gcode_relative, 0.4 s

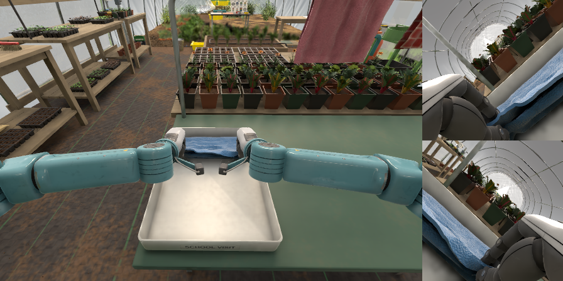R 629 -96 53, 41 0 -91, 91 1 41, 3, tips 16 33 125, 22 49 125, 7 52 126. L 628 96 54, 41 0 -91, -91 -1 -41, 2, tips 16 -34 125, 22 -50 126, 9 -50 127. Base. Head 0 40. Camera 206 0 451, 77 0 -64, 0 -100 0

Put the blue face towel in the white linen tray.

T1 G91 G1 X-20.0 Y0.3 Z-18.2 A0.3 B-3.4 C0.0 S0.0
T2 G91 G1 X-19.8 Y-0.3 Z-18.4 A0.3 B-3.4 C0.0 S0.0
